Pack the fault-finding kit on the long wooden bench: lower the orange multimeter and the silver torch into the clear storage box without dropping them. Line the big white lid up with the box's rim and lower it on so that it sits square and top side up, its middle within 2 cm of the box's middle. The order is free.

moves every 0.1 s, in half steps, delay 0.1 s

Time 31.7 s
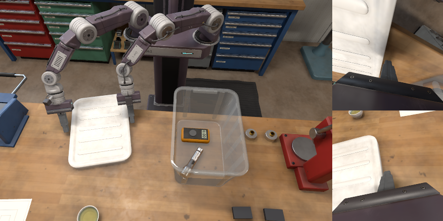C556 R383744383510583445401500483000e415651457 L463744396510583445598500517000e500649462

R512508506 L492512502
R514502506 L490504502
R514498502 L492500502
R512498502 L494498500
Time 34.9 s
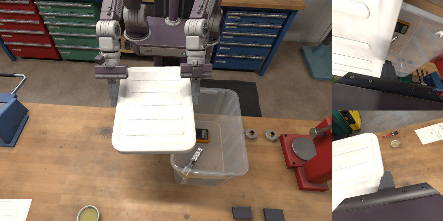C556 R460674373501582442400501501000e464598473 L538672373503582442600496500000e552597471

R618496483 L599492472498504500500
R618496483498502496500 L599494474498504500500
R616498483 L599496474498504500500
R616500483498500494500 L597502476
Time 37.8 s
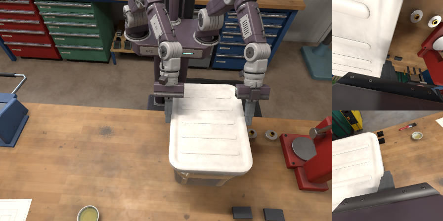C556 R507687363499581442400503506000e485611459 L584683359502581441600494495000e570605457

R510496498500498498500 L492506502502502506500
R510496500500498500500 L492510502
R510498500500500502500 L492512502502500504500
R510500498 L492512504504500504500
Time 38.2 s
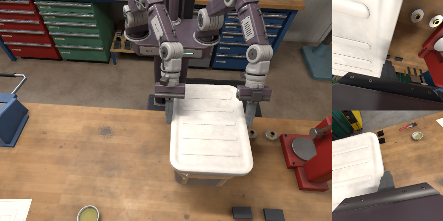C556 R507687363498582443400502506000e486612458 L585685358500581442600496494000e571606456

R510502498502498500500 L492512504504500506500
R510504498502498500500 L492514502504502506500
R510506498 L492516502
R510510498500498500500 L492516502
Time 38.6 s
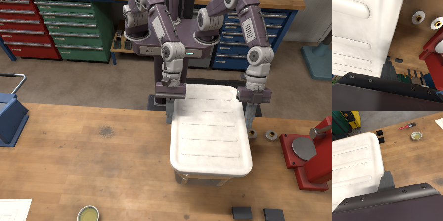C556 R507687363496583444400500507000e487613457 L585687358498582443600499494000e572608454

R510512498 L492516502502500502500
R510514498 L492516502
R510516498 L492516502
R510516500 L492518504
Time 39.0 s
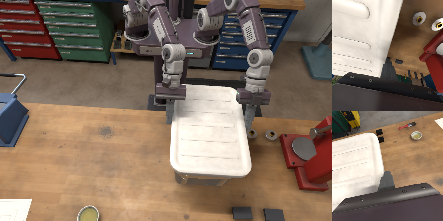C556 R507689363496583444400499506000e487614457 L585689358498583444600499495000e572609453

R510516500 L492522504
R500500498500500500500 L500500498500500500500
hold
hold
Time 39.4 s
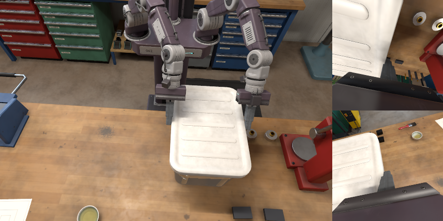C556 R507689362496583444400499506000e487614457 L585689358498582443600499495000e572609453

hold
hold
L500498504
hold
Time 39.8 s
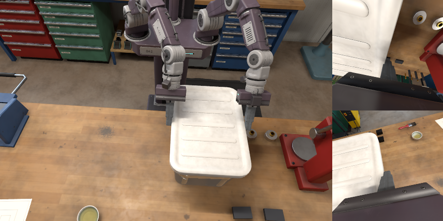C556 R507690362496583444400499506000e487614457 L585689357498582443600499495000e572608454

R494496504 L508496502
R480492504 L520494502
R468486511 L532488507
R462478519 L536478515
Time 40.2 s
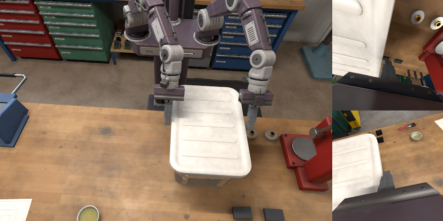C556 R504688363496582444400499506000e485612458 L589689358498582443600499495000e573609454

R461464533 L537462529
R459450549500500500527 L539450545500500500527
R464444567 L537442563
R472442579500500500540 L532440575500500500540
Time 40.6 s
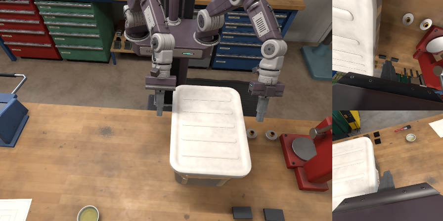C556 R496679372496582443400499506012e479602469 L597679366497582443600499495008e576603462

R480446582502502500540 L526446579500500500540
R486452578502502500531 L518452576502500498533
R490460568 L514460566
R491468558 L511466556
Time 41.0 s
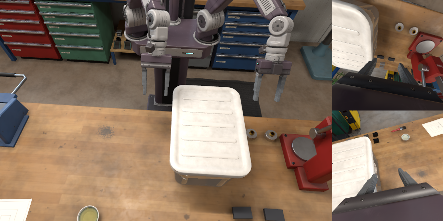C556 R493669388496582443400500506071e474594484 L602669382498582443600499495072e574596475

R493478540 L507478538
R498490518 L502490518
R500498504
hold
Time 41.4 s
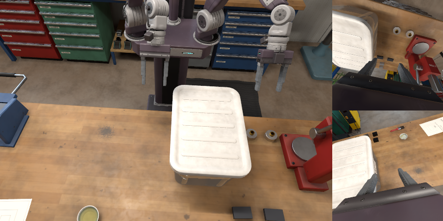C556 R493666393496582443400499507071e473592489 L603666387498582443600499495072e573595478

hold
hold
hold
R496498504 L496498504
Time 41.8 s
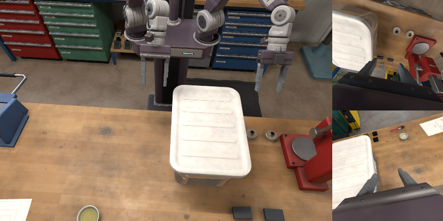C556 R493666393496582444400499507071e473592489 L603666387498583444600499495072e573595478

R494500504
R496500502 L496498502
hold
hold
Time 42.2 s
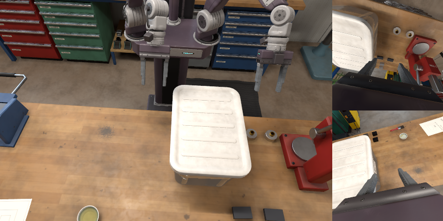C556 R492666393496582444400499507071e473592489 L603666387498582443600499495072e573594478

hold
hold
hold
hold
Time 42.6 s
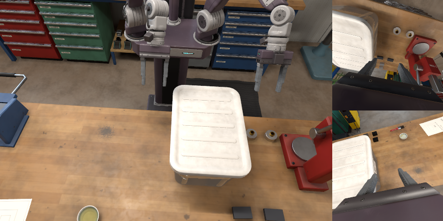C556 R492666393496582444400499507071e473592489 L603666387498582443600499495072e573594478

hold
hold
hold
hold
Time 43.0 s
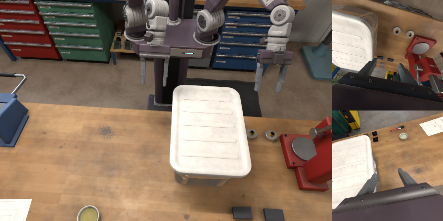C556 R492666393496582444400499507071e473592489 L603666387498582444600499495072e573594478

done
